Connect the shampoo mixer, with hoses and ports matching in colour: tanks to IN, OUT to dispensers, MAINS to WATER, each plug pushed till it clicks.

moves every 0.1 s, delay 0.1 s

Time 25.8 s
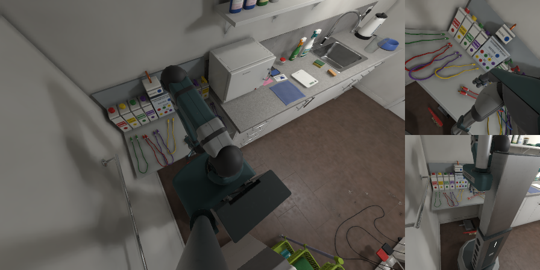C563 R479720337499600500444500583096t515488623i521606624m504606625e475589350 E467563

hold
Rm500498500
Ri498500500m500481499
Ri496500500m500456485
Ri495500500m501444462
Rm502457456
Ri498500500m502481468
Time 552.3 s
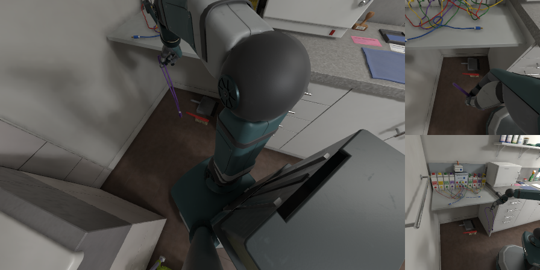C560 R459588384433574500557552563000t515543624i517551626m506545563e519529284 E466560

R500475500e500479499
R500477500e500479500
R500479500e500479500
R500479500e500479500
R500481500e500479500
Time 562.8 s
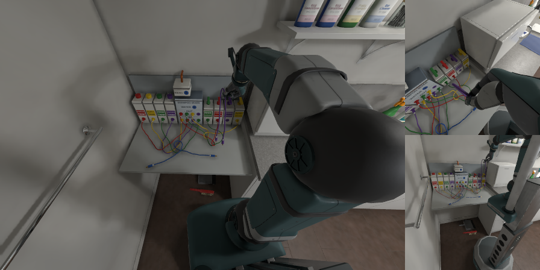C549 R526592386439574528578552534000t515543624i517551626m506545563e539533270 E490549

hold
hold
hold
hold
hold
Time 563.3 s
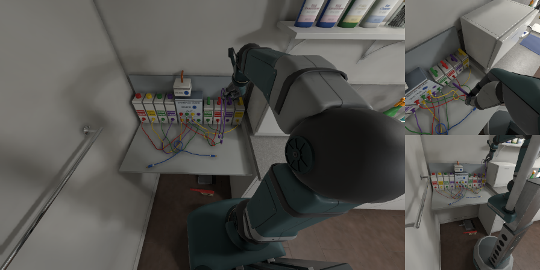C549 R526592386439574528578552534000t515543624i517551626m506545563e539533270 E490549

hold
hold
hold
hold
hold
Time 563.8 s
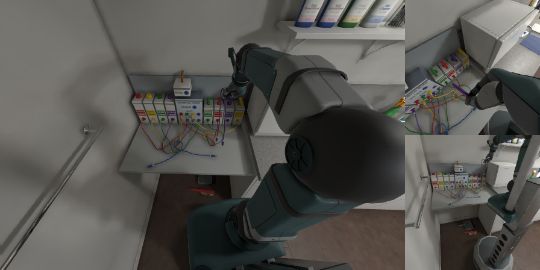C549 R526592386439574528578552534000t515543624i517551626m506545563e539533270 E490549

hold
hold
hold
hold
R493501501500498500500
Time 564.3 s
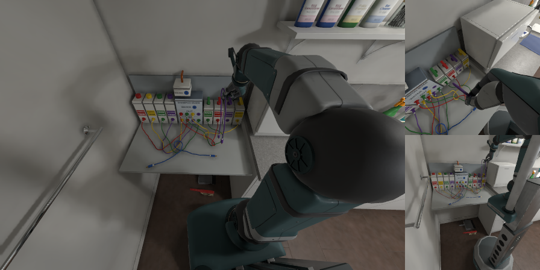C549 R526592386439574528578552534000t515543624i517551626m506545563e539533270 E490549

R485502501500496500500
R475503503500494500500
R469504504499493500500
R465505505499492500500
R464507506499492500500
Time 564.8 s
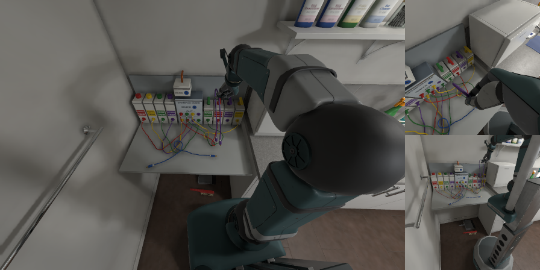C549 R517593387437574523576552539000t515543624i517551626m506545563e539533273 E490549

R464508506499492500500
R465510506498493500500
R466511506499493500500
R467514506499493500500
R469518506499494500500
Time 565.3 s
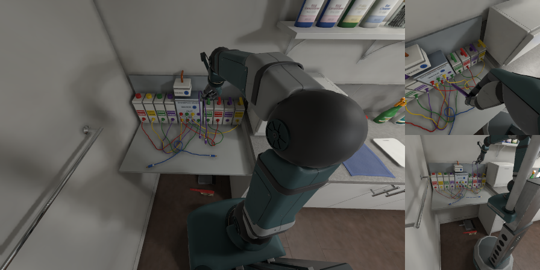C549 R500598390435575512570553548000t515543624i517551626m506545563e536534281 E490549

R474521505499495500500
R483520503
R491516501
R497509500500500500500
R499503500
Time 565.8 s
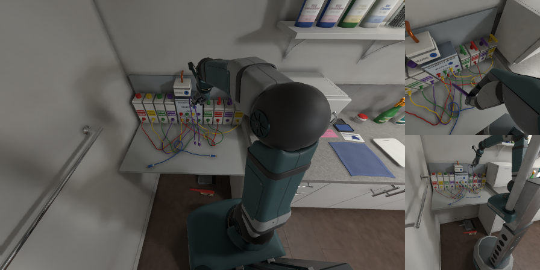C549 R489607392435575506567553552000t515543624i517551626m506545563e533535288 E490549

hold
R500500499500500500500
hold
hold
hold
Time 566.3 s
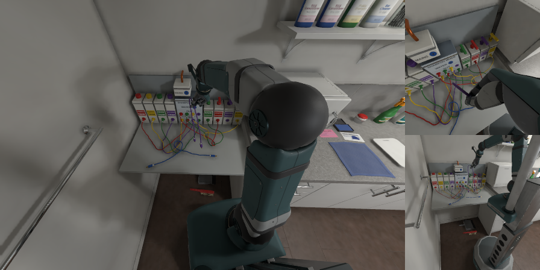C549 R488608391435575506566553552000t515543624i517551626m506545563e532535288 E490549

hold
hold
hold
hold
hold
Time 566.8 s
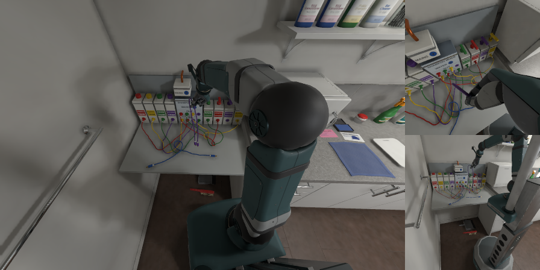C549 R488608391435575506566553552000t515543624i517551626m506545563e532535288 E490549

hold
hold
hold
hold
R500507500
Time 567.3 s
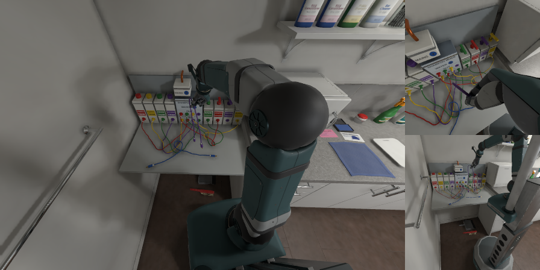C549 R488608391435575506566553552000t515543624i517551626m506545563e532535288 E490549

R502515500
R508523498500501500500
R516526496500503500500
R523527493500505500500
R526526492500505500500
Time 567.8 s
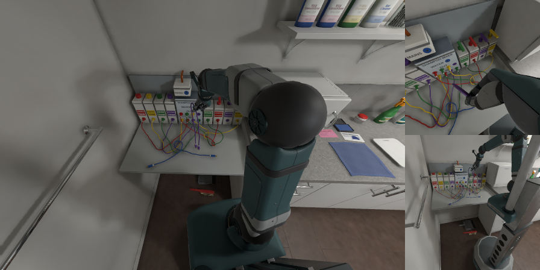C549 R491617391435576507567553551000t515543624i517551626m506545563e533536289 E490549

R527526492500505500500
R527526493500505500500
R527526493500505500500
R527526492500505500500
R528526492500506500500
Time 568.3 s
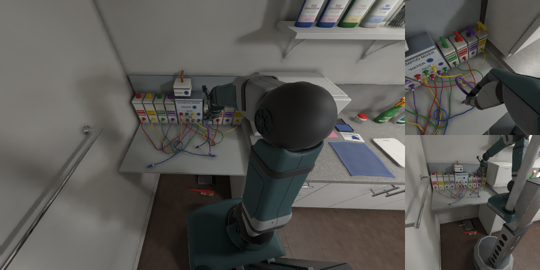C549 R504630387436575513572553545000t515543624i517551626m506545563e535535288 E490549

R528525492500505500500
R528526493501504499500
R528526493502502498500
R528526492503501498500
R527525492505500497500
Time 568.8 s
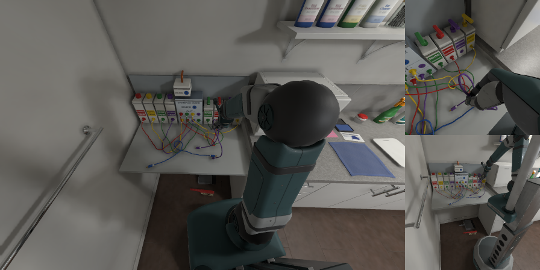C549 R518644383438576519575552540000t515543624i517551626m506545563e537536290 E490549

R527525492505498496500
R528526493506497495500
R528526493506497494500
R527526492506497494500
R527525492506497493500
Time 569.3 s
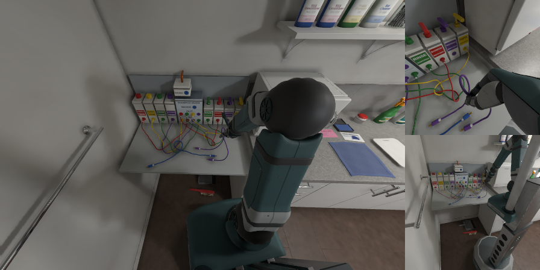C549 R531657380442578524577543547000t515543624i517551626m506545563e540537295 E490549

R527525492506497493500
R527525492506497493500
R527526492506497492500
R527526492505498493500
R527526492504500494500
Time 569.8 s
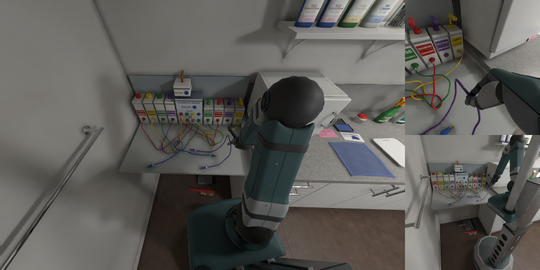C549 R544671376450581530578527556000t514543624i517551626m506545563e544542306 E490549

R527525492503502495500
R527526492502503495500
R527526492502504497500
R526525492501505498500
R522520493500505499500
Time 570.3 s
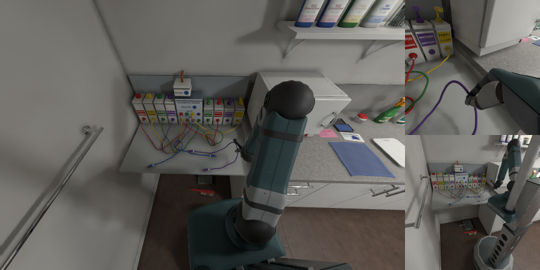C549 R558684373458584536582518554000t514543624i517551626m506545563e553551318 E490549

R516514495500504499500
R509507497
hold
hold
hold
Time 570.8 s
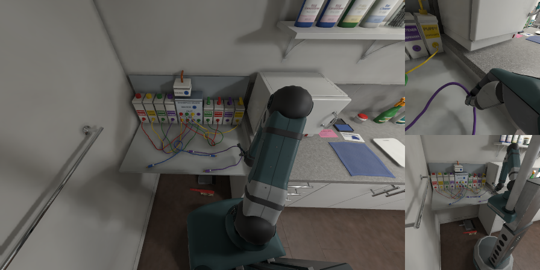C549 R565691371461584538585517550000t514543624i517551626m506545563e558556323 E490549

hold
hold
hold
R501500506
R501500513501499500500
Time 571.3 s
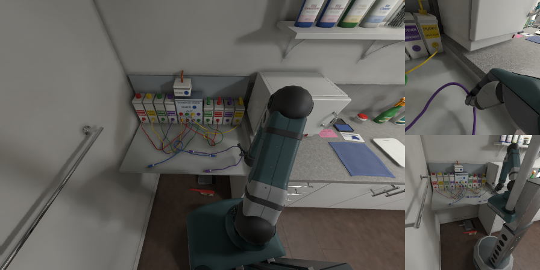C549 R565691371461584538585517550000t514543624i517551626m506545563e558556323 E490549

R502502521502498499500
R502502527503497498500
R502504529504497498500
R501504529505497497500
R501506528505497497500
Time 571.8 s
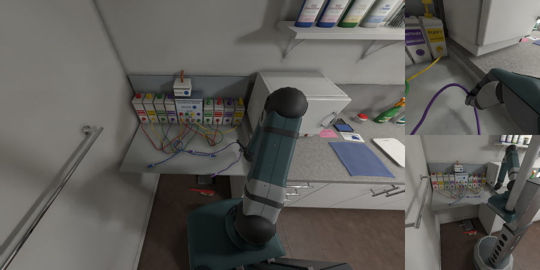C549 R565692382462583540584513553000t514543624i517551626m506545563e558559327 E490549

R500506528506497497500
R500507528505497497500
R500507527504497498500
R501506522
R501504515502499499500
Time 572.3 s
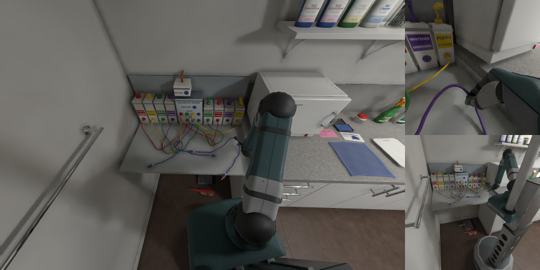C549 R565695396463582545581504559000t514543624i517551626m506545563e557567334 E490549

R500502507
R500501502
hold
hold
hold
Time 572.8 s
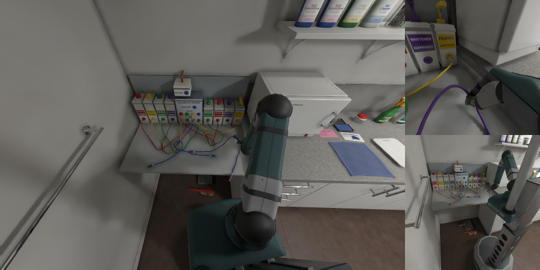C549 R566696401464581546580503559000t514543624i517551626m506545563e557570335 E490549

hold
R500498505
R500497511
R499495518500499500500
R498494522
R498493523499501503500
